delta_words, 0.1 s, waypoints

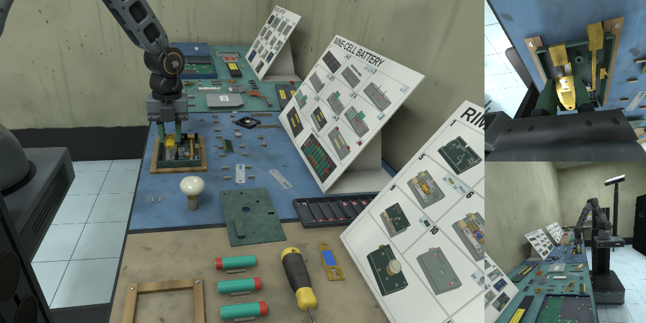R -168 375 746, 0 100 -1, 99 0 14, 29. Base. Camera 1225, 2 51 86, 100 -4 0

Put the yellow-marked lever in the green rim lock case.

R left 1 down 2 away 5 tipaway 0 close 29 B500500499
